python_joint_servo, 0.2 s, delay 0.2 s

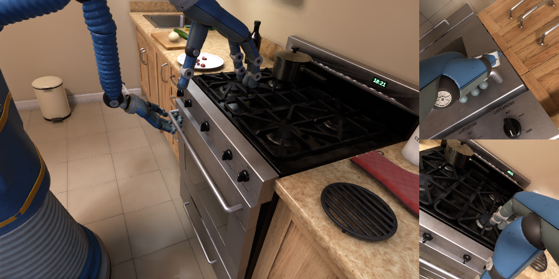R joints 152 29 35 102 -72 -47 55, 711 -233 1151, 0 0 -100, 100 0 0, 154, tips 26 -17 196, 37 167 199, 7 168 200, -22 168 194. L joints 114 -18 0 115 13 62 -172, 760 221 817, 99 0 16, -16 0 99, 0, tips 106 -152 127, 41 -129 168, 9 -134 179, -24 -125 169. Torso joints 193. Camera 409 -827 1425, 37 72 -59, 91 -40 7
right.servo_j([2.661, 0.514, 0.618, 1.789, -1.254, -0.820, 0.959])
right.gripper.move(0.154)
right.move_thumb(0.026, -0.017, 0.196)
right.move_index(0.037, 0.167, 0.199)
right.move_middle(0.007, 0.168, 0.200)
right.move_ring(-0.022, 0.168, 0.194)
left.servo_j([1.993, -0.310, 0.003, 2.006, 0.220, 1.089, -2.997])
left.gripper.move(0.000)
left.move_thumb(0.106, -0.152, 0.127)
left.move_index(0.041, -0.129, 0.168)
left.move_middle(0.009, -0.134, 0.179)
left.move_ring(-0.024, -0.125, 0.169)
torso.move(0.193)

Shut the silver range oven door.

right.servo_j([2.662, 0.515, 0.617, 1.790, -1.254, -0.820, 0.959])
left.servo_j([1.994, -0.301, 0.001, 1.973, 0.220, 1.062, -3.015])
left.move_thumb(0.106, -0.153, 0.128)
left.move_middle(0.009, -0.136, 0.178)
